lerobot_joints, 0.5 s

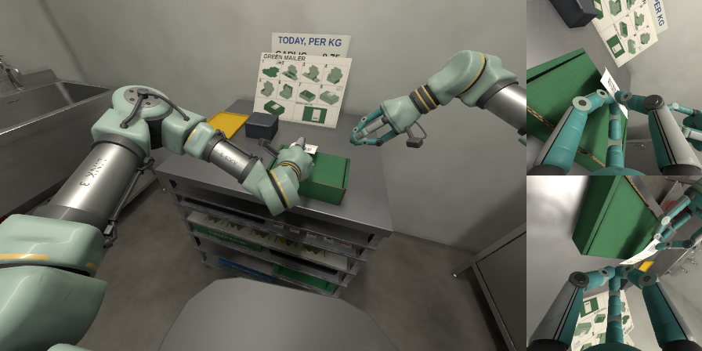R joints 97 35 -82 65 -87 91 103, 637 -148 1008, 12 63 -77, 14 75 64, 0, tips 0 -7 146, 6 5 147, -7 4 147. L joints 102 17 -114 122 46 -106 -33, 594 1 974, 95 -17 -24, 24 -4 97, 0, tips 0 9 145, 4 -2 145, -5 -2 145. Torso joints 259. Base. Head 11 41. Camera 109 16 1301, 73 15 -66, 20 -98 0
{"right_j1.pos": 97.4, "right_j2.pos": 35.3, "right_j3.pos": -82.3, "right_j4.pos": 64.6, "right_j5.pos": -87.0, "right_j6.pos": 91.3, "right_j7.pos": 103.2, "right_grip.pos": 0, "right_thumb_x.pos": 0.0, "right_thumb_y.pos": -6.7, "right_thumb_z.pos": 146.3, "right_index_x.pos": 6.3, "right_index_y.pos": 4.6, "right_index_z.pos": 147.0, "right_middle_x.pos": -6.8, "right_middle_y.pos": 4.5, "right_middle_z.pos": 146.5, "left_j1.pos": 101.5, "left_j2.pos": 17.2, "left_j3.pos": -113.7, "left_j4.pos": 122.3, "left_j5.pos": 46.0, "left_j6.pos": -105.7, "left_j7.pos": -33.3, "left_grip.pos": 0, "left_thumb_x.pos": 0.0, "left_thumb_y.pos": 8.6, "left_thumb_z.pos": 144.7, "left_index_x.pos": 4.5, "left_index_y.pos": -1.5, "left_index_z.pos": 144.8, "left_middle_x.pos": -4.9, "left_middle_y.pos": -1.6, "left_middle_z.pos": 144.7, "t1.pos": 258.5, "forward.pos": 0.0, "left.pos": 0.0, "turn_left.pos": 0.0, "pan.pos": 11.4, "tilt.pos": 41.4}

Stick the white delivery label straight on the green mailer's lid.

{"right_j1.pos": 97.4, "right_j2.pos": 35.2, "right_j3.pos": -82.3, "right_j4.pos": 64.5, "right_j5.pos": -87.0, "right_j6.pos": 91.3, "right_j7.pos": 103.2, "right_grip.pos": 0, "right_thumb_x.pos": 0.0, "right_thumb_y.pos": -3.5, "right_thumb_z.pos": 144.6, "right_index_x.pos": 1.3, "right_index_y.pos": 2.3, "right_index_z.pos": 144.3, "right_middle_x.pos": -1.9, "right_middle_y.pos": 1.8, "right_middle_z.pos": 143.9, "left_j1.pos": 99.3, "left_j2.pos": 9.9, "left_j3.pos": -110.2, "left_j4.pos": 121.8, "left_j5.pos": 53.0, "left_j6.pos": -114.9, "left_j7.pos": -29.0, "left_grip.pos": 28, "left_thumb_x.pos": 0.0, "left_thumb_y.pos": -17.9, "left_thumb_z.pos": 125.2, "left_index_x.pos": -28.3, "left_index_y.pos": 16.3, "left_index_z.pos": 111.2, "left_middle_x.pos": 27.5, "left_middle_y.pos": 15.7, "left_middle_z.pos": 112.0, "t1.pos": 258.5, "forward.pos": 0.1, "left.pos": 0.1, "turn_left.pos": 0.0, "pan.pos": 11.4, "tilt.pos": 41.4}
